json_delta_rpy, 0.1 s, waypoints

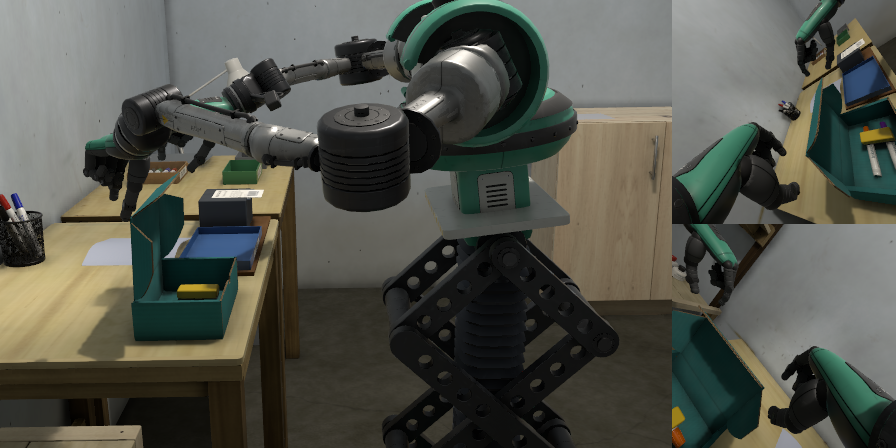R 513 -125 248, 44 9 -89, 82 37 44, 26, tips 15 18 125, 15 75 125, 7 44 75, -10 40 66, -21 39 60. L 550 133 235, 27 -20 -94, -49 82 -31, 27, tips 15 -18 125, 15 -76 126, 6 -43 74, -10 -40 66, -21 -39 60. Base. Camera 223 1298 520, 1 -96 -27, -100 0 -2

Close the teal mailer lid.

{"right": {"position": {"x": 25.9, "y": -9.6, "z": -10.2}, "rotation": {"roll": -4.0, "pitch": 3.6, "yaw": 19.8}, "grip": 0.27, "thumb": {"thumb_x": 0.1, "thumb_y": 0.5, "thumb_z": 0.0}, "index": {"index_x": 0.0, "index_y": -0.1, "index_z": 0.0}, "middle": {"middle_x": 0.0, "middle_y": -0.1, "middle_z": 0.0}, "ring": {"ring_x": -0.3, "ring_y": 0.8, "ring_z": -0.5}, "little": {"little_x": 0.3, "little_y": -0.1, "little_z": 0.3}}, "left": {"position": {"x": 0.4, "y": -0.4, "z": -1.0}, "rotation": {"roll": -0.1, "pitch": 0.3, "yaw": 0.6}, "thumb": {"thumb_x": 0.6, "thumb_y": -0.2, "thumb_z": -0.4}, "index": {"index_x": 0.3, "index_y": 0.3, "index_z": -0.3}, "middle": {"middle_x": 0.0, "middle_y": 0.0, "middle_z": 0.3}, "ring": {"ring_x": -0.1, "ring_y": 0.0, "ring_z": 0.3}, "little": {"little_x": 0.3, "little_y": 0.0, "little_z": 0.0}}, "base": {"forward": 0.1, "left": 0.0, "turn_left": 0.0}}
